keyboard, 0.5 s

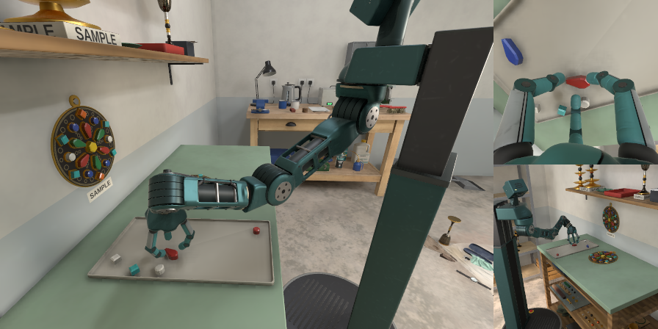R -206 435 464, -8 99 15, 48 17 -86, 41, tips 0 -29 153, 25 14 153, -25 14 153. Base. Camera 478, 0 40 92, 100 0 0

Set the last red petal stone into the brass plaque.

> a1 f17 w2 x9 thumb 0 5 0 index -5 -3 0 middle 3 -3 0
